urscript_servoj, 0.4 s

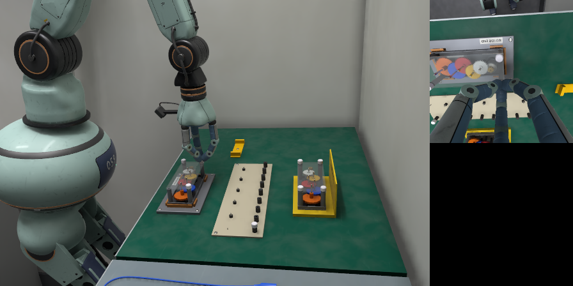R joints 13 24 132 5 17 -66, 330 -80 72, 1 0 -100, 67 74 0, 0, tips 0 -6 146, 6 4 146, -7 4 146. Torso joints 291. Base. Camera 426 -980 475, -6 92 -38, 100 3 -8
servoj([0.2257, 0.4155, 2.3118, 0.0932, 0.2958, -1.1454])
rq_move(255)
set_thumb([0.000, -0.006, 0.146])
set_index([0.006, 0.004, 0.146])
set_middle([-0.007, 0.004, 0.146])
set_torso([0.291])
set_base([0.000, 0.000, 0.0000])

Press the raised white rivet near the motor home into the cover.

servoj([0.2278, 0.4010, 2.3141, 0.0833, 0.3134, -1.1359])
rq_move(253)
set_thumb([0.000, -0.012, 0.146])
set_index([0.010, 0.005, 0.146])
set_middle([-0.010, 0.006, 0.145])
set_torso([0.290])
set_base([0.000, 0.000, -0.0001])
